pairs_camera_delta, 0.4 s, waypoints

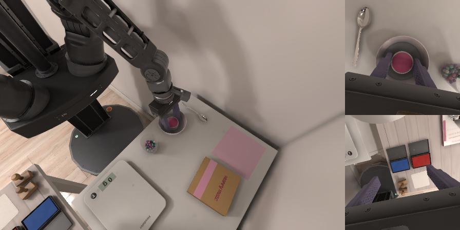R -446 263 295, 0 48 88, -64 67 -37, 110. L 0 28 636, 18 61 78, -64 67 -38, 49. Camera 599, 0 -49 -87

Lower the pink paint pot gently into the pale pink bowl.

R: position x=-1 y=+0 z=+0 rotation rx=-0.1 ry=+0.0 rz=+0.0 | L: position x=+0 y=-2 z=-4 rotation rx=+0.0 ry=+0.1 rz=-0.2 grip=+15
